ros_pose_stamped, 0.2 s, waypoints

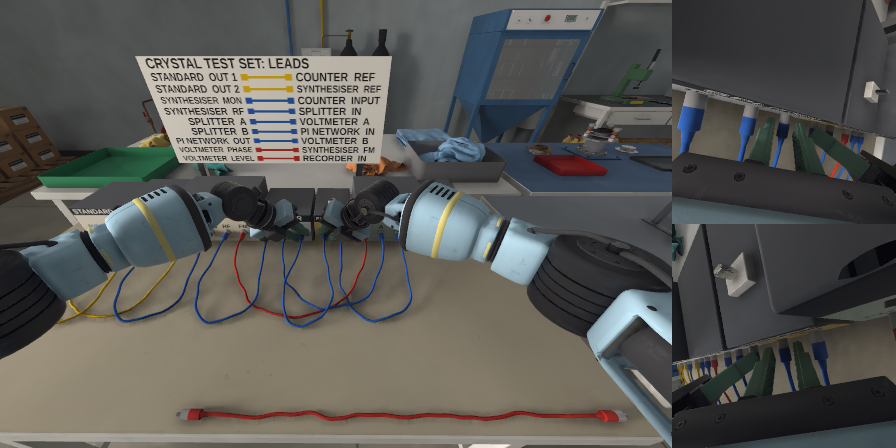R 713 25 48, 43 52 -74, 0 -82 -57, 24. L 713 94 47, 41 -51 -75, -1 -83 56, 24. Base. Head 0 37. Camera 225 0 445, 80 0 -60, 0 -100 0
right_pose: {position: {x: 0.7128, y: 0.0254, z: 0.0480}, orientation: {x: -0.932, y: 0.064, z: -0.209, w: 0.291}}
right_gripper: {position: 0.0238}
left_pose: {position: {x: 0.7127, y: 0.0945, z: 0.0471}, orientation: {x: 0.934, y: 0.058, z: 0.203, w: 0.287}}
left_gripper: {position: 0.0238}
base: {forward: 0.0000, left: 0.0000, turn_left: 0.000}
head: {pan: -0.002, tilt: 0.640}

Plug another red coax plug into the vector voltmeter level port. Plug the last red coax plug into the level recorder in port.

right_pose: {position: {x: 0.7087, y: 0.0204, z: 0.0550}, orientation: {x: -0.933, y: 0.066, z: -0.206, w: 0.289}}
left_pose: {position: {x: 0.7087, y: 0.1005, z: 0.0541}, orientation: {x: 0.933, y: 0.057, z: 0.207, w: 0.289}}
base: {forward: -0.0005, left: -0.0001, turn_left: 0.000}
head: {pan: 0.000, tilt: 0.642}
